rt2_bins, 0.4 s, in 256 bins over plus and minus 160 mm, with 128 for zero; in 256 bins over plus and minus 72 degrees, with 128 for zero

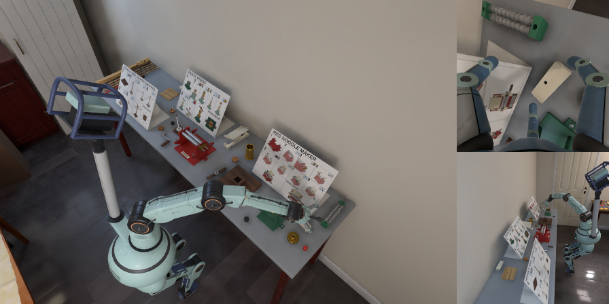R 575 -503 65, 56 -9 -82, -81 14 -57, 122, tips 0 -70 147, 60 34 147, -60 35 146. Base. Camera -186 -750 1396, 44 48 -76, 72 -69 -2

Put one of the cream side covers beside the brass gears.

0 133 128 110 127 128 127 35 128 128 128 128 128 128 128 128 128 128 128 128
